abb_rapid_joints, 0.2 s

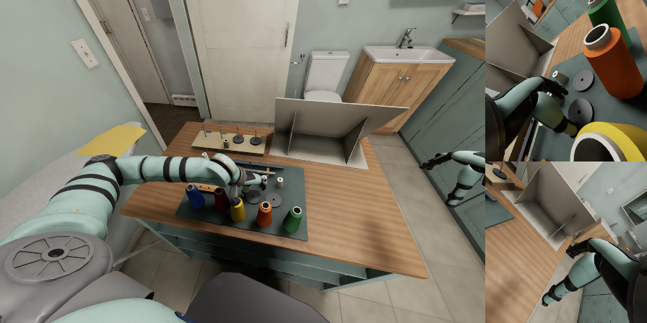R joints 101 95 -92 123 -121 60 -146, 488 -292 233, 0 0 -100, 99 15 0, 81, tips 13 -10 103, 18 89 104, 3 90 105. L joints 50 60 -59 124 62 -67 57, 432 127 49, 0 0 -100, -77 64 0, 66, tips 13 0 104, 18 -78 105, 3 -79 105. Torso joints 235. Base. Camera 141 30 558, 61 27 -74, 36 -93 -5
T_ROB_R: MoveAbsJ [101.5,95.0,-91.6,122.9,-120.6,60.3,-146.4], vmax, fine, tool0;
T_ROB_R: g_MoveTo 80.6;
T_ROB_R: Set_thumb [12.7,-10.4,103.3];
T_ROB_R: Set_index [17.8,89.0,104.3];
T_ROB_R: Set_middle [3.4,89.6,105.3];
T_ROB_L: MoveAbsJ [50.0,60.4,-58.8,124.4,61.8,-66.8,56.6], vmax, fine, tool0;
T_ROB_L: g_MoveTo 66.3;
T_ROB_L: Set_thumb [13.0,0.2,104.3];
T_ROB_L: Set_index [17.9,-78.4,105.4];
T_ROB_L: Set_middle [2.9,-78.9,105.4];
Set_torso [235.0];
Set_base [0.0,0.0,0.0];

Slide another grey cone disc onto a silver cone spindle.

T_ROB_R: Set_thumb [12.6,-10.3,103.3];
T_ROB_L: MoveAbsJ [48.9,59.8,-59.2,123.7,60.3,-65.8,55.9], vmax, fine, tool0;
T_ROB_L: Set_thumb [13.1,0.7,104.3];
T_ROB_L: Set_index [17.9,-78.3,105.4];
T_ROB_L: Set_middle [3.1,-79.5,105.4];
Set_base [0.1,0.0,0.0];
